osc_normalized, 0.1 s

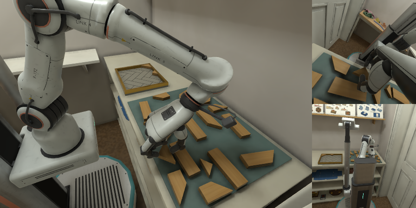R 412 -279 892, 1 -1 -100, -99 14 -1, 21, tips 23 37 155, 24 95 157, 9 64 92, -14 60 82, -31 59 74. Base. Camera 274 -530 1326, 31 73 -61, 92 -40 0

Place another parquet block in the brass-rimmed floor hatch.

[0.047, 0.033, 0.029, 0.000, 0.000, 0.069, 0.91, 0.000, 0.000, 0.000, 0.000, 0.000, 0.000, 0.000, 0.000, 0.000, 0.000, 0.000, 0.000, 0.000, 0.000, 0.000, 0.000, 0.000, 0.000]
